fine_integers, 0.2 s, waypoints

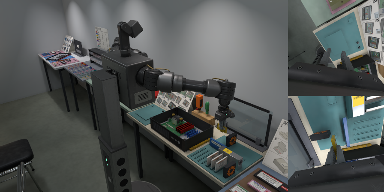R 525 -366 156, 0 0 -100, -100 -3 0, 7. L 372 374 232, 0 0 -100, 80 -61 0, 33. Base. Camera -601 -1277 1054, 46 78 -42, 84 -53 -7
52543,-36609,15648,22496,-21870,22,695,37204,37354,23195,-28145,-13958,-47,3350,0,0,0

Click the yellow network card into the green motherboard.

52605,-36598,15726,22511,-21863,25,44,37273,37353,23238,-28145,-13959,-49,3350,0,0,3
